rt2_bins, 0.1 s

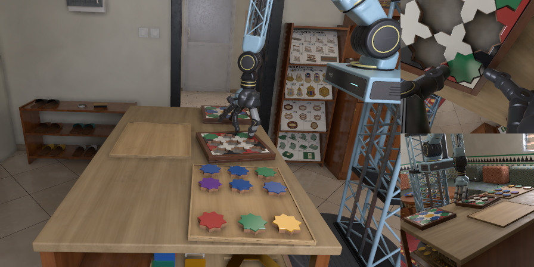R 502 -31 50, 0 0 -100, 57 -82 0, 58, tips 0 -42 176, 30 124 157, 0 40 178, -30 123 159. Base. Camera 680 1173 466, 0 -94 -34, -100 -2 4

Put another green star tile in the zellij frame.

0 128 128 129 128 128 128 158 128 128 128 128 128 128 128 128 128 128 128 128 128 128 128
